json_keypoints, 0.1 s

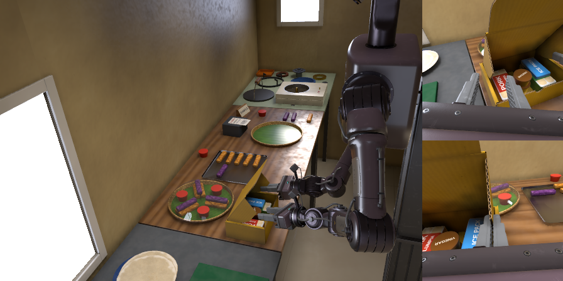R 429 -84 912, 98 0 -21, 0 -100 -1, 2. L 364 125 960, 90 -27 -33, -33 -93 -15, 43. Base. Camera 60 1154 1853, 38 -79 -48, -92 -38 -9
{"right": {"points": [312.2, -84.2, 937.1, 429.5, -73.2, 911.8, 429.4, -95.4, 911.6]}, "left": {"points": [255.8, 157.5, 999.2, 353.8, 95.6, 955.1, 374.8, 153.9, 964.3]}, "base": [0.0, 0.0, 0.000]}

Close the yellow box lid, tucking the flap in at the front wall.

{"right": {"points": [312.1, -84.0, 936.8, 429.5, -74.0, 911.9, 429.5, -94.0, 911.8]}, "left": {"points": [261.5, 173.2, 1026.7, 347.9, 100.1, 975.1, 378.3, 156.4, 987.2]}, "base": [0.0, -0.1, 0.000]}
